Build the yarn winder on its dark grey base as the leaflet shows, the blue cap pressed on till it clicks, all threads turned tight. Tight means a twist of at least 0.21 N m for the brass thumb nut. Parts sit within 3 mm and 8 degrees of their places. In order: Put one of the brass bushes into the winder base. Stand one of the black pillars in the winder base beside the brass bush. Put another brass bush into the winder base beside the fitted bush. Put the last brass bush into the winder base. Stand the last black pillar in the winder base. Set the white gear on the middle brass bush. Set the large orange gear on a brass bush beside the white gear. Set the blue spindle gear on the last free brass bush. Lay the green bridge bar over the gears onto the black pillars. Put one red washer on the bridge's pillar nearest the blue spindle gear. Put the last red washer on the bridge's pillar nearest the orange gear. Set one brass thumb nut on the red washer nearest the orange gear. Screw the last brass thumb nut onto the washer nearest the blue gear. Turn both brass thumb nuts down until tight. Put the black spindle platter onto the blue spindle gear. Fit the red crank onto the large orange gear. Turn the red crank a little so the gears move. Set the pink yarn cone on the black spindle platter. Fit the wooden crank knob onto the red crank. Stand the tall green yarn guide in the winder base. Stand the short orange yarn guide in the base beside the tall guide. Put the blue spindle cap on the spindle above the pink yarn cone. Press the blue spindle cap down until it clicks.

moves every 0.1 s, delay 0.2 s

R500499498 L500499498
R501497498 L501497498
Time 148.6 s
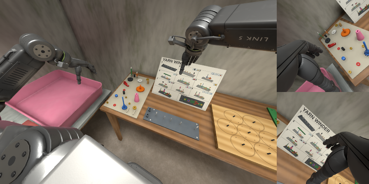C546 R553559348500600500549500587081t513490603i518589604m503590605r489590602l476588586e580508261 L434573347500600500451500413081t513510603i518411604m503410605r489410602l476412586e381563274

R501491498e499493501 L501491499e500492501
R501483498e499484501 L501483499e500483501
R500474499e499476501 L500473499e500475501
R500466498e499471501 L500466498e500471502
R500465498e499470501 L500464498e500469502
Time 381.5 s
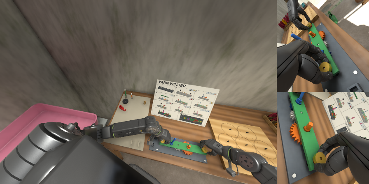C546 R599660284500600499457501590021t511521604i520555605m507555605r492534551l482534546e617585197 L539660296500600500403500523021t514481605i521449605m504447605r492466552l483467547e443621294

R499499501501524500500 L501499499499525500500t501465485i497515494m500514493r500500498
R499499501501524500500 L501499499499525499500t500465485r500500498l500500498
R499499501500524500500t507534485r500501499l500501499 L501499499499526499500r500499498l500499498
R499499501500524500500 L501499499500526499500t499466485m500513494e514487521
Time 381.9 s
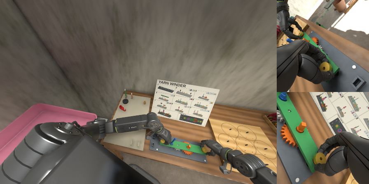C546 R599660284500600500481500598021t510521604i521554605m507555605r492534549l482534544e616586195 L539660296500600500412500547020t516481605i520449605m504447605r492466549l482467545e446619300

R499499501500524500500 L501499499500525499500e515484525
R499499501501520500500 L501499499500521499500
R499499501501516500500t508534485r500501499l500500499 L501499499500516500500t498465485i498514494r499499499l500499499e511487518
R499499501501512500500 L501499499500512500500
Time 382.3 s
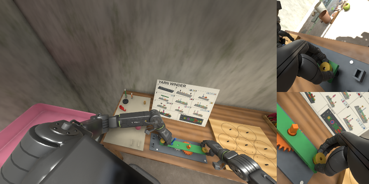C546 R599660284500600499505501600021t510521604i521554605m507555605r492535548l482535543e614590193 L539660296500600500427500569020t516481605i519449605m504448604r492465548l482466543e450615306

R499499501500509500500 L502499499500510500500e509491511
R499499501500508500500 L502499499499509499500t497465485r500499499
R499499501500508500500 L502499499499508499500e508493509
R500499501501512500500t509534485m498484493r499501500 L502499499500506499500
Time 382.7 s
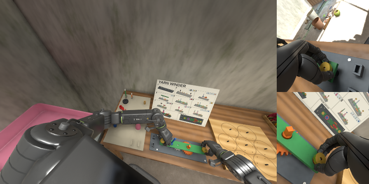C546 R599660284500600499517501599021t511521604i521554605m507555605r492535547l482535543e612592192 L538660296500600500436500577020t516481605i520450605m504448604r491464547l482465542e452612310

R500499501501517500500
R500499501501515500500 L502499499t496465485
hold
hold
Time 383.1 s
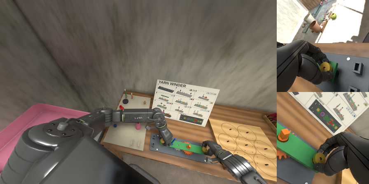C546 R599660284500600500531500595021t514521605i521554605m506554605r491536547l481535543e610595192 L538660296500600500440500580020t515481605i520450605m505448605r492464547l482465542e453611311

hold
hold
R499499501500496500500t505535485m499486494 L502499500500496500500
R499499501500493500500t504527490i498489496m499490495 L503499499499493500500t498474491i498510496m500510496
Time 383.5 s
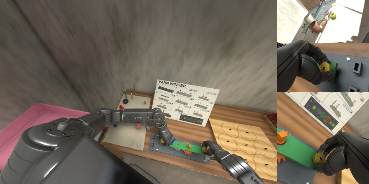C546 R599660284500600500535500594021t514520605i520554605m506553605r491536547l481535543e610596192 L538660296500600500440500580020t514481604i520450605m505448605r492464547l482465542e453611311

R499499501500493500500t501510498i499496499m500496499 Lt498490498i499503499m500503499
Rt500499500i500501500m500501500 L502499499500496499500t500501500i500499500m500499500
Rt500499500i500501500 L502499500500498499500i500498500
Rt500499500i500502500m500502500 L501499500t500500499i500498500m500498500
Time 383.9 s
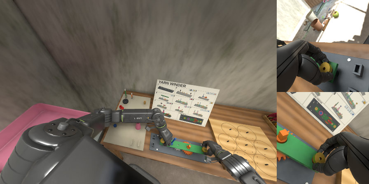C546 R599660284500600500529500596024t514519605i520555605m505554605r491536547l481535543e611595192 L539660296500600499435500576023t514484605i520449605m505447605r492464547l482465542e453611311

Rt500499500i500503500m500503500 Lt499500500i500498500m500497500
Rt500498499i500504500m500505500r500499501l500500501 Lt499502499i500494500m500495500r500501501l500500501
Rt499500499r500500503 Lt498499500i500493500m500495500l500501503
R499499500500497500500t499501499r500498505l500499503 L499500500500498500500t498497500r500500504l500502505
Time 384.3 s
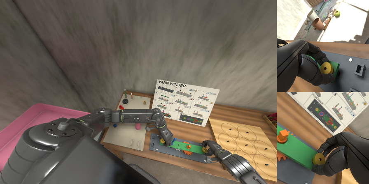C546 R599660284500600500528500596030t514516605i520558605m505557605r491536547l481535543e610595191 L539660295500600499435501576029t514486605i520446605m505444605r492464547l482465543e452611310

R497500500500484500500t499502500r500499503l501498505 L499500501500487500500t498496500r500501503l500501503
R496500499499469500500t499502500r501498503 L500499502500473500500t498495500r500501506
R497500499499457500500t499503500r501499503l500500503 L500499502500462500500l501500501
R499499499500451500500l500500501 L500499500500457500500t499496500r500501504
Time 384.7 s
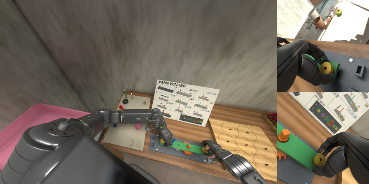C546 R598660284500600500516501599031t513517604i520560605m505560605r491534552l482533547e612593192 L539660296500600500427500568032t513485605i520440605m505440605r492466551l481466546e450612310

R501498499501449500500r500500502l500500501 L500499500500456499500t500496499r500500502l500500501e480520468
R502497500502451500500t499502500l501500502 L500499499500457499500t501496499l500500501e485527454
R502497500502464500500 L500499499500468499500t503496499l500500501e492525456
R500497501 Lt504495500l500500501
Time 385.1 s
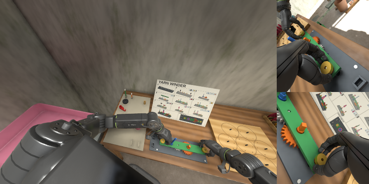C546 R598661284501600498464502593030t513518604i520560605m505560605r492533555l482533549e617585197 L539660296500600499404500529031t509484604i520440605m505440605r492466555l482467548e443617301

Lt504494500l500500501e500510481
L499500499501497500500t504494500l500500501
Lt505494500
Rt499503500
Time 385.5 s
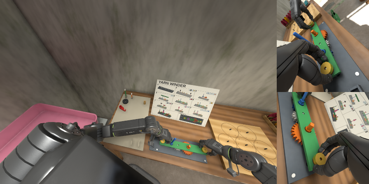C546 R598660284500600500448500585030t513518605i520560605m505560605r492534555l482533550e617584199 L539660297501600500401501513031t511484605i520440605m505440605r492466555l482467549e443622293

hold
Lt504494499l501500501
hold
Lt504494499
